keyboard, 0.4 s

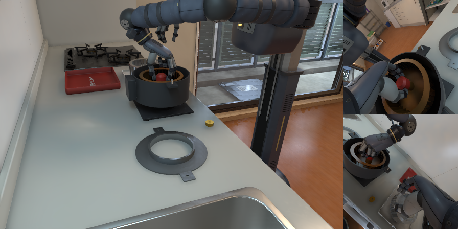R -9 249 1163, 0 100 0, -85 0 -52, 33, tips 15 23 124, 24 70 125, 7 71 126, -10 40 66, -22 39 60. L -33 333 919, 0 100 0, -100 0 4, 33, tips 15 -22 124, 24 -70 125, 6 -70 125, -10 -40 66, -22 -39 60. Base. Camera 454, 1 47 88, 100 -2 0

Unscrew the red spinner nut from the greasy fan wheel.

L> q4 x18 thumb 3 -25 -10 index -2 7 -3 middle 0 7 -5 ring 0 0 -2 little 1 0 -2
